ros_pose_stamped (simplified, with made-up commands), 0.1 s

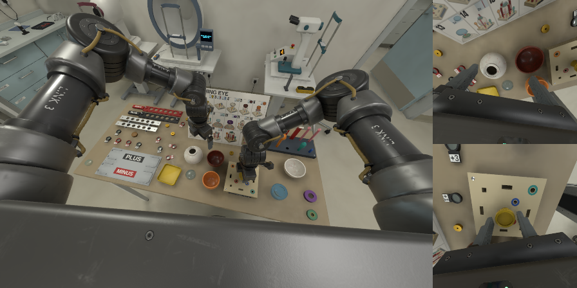R 380 -106 923, 0 0 -100, -99 -16 0, 50. L 514 105 1007, 0 0 -100, -67 -75 -1, 110. Base. Camera 120 5 1582, 54 4 -84, 7 -100 0
right_pose: {position: {x: 0.3803, y: -0.1058, z: 0.9234}, orientation: {x: -0.762, y: 0.648, z: 0.001, w: 0.000}}
right_gripper: {position: 0.0500}
left_pose: {position: {x: 0.5145, y: 0.1051, z: 1.0070}, orientation: {x: -0.934, y: 0.357, z: -0.002, w: 0.002}}
left_gripper: {position: 0.1100}
base: {forward: 0.0000, left: 0.0000, turn_left: 0.000}

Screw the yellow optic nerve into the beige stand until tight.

right_pose: {position: {x: 0.3804, y: -0.1060, z: 0.9233}, orientation: {x: -0.901, y: 0.434, z: 0.001, w: 0.000}}
left_pose: {position: {x: 0.5147, y: 0.1050, z: 1.0068}, orientation: {x: -0.934, y: 0.357, z: -0.002, w: 0.002}}
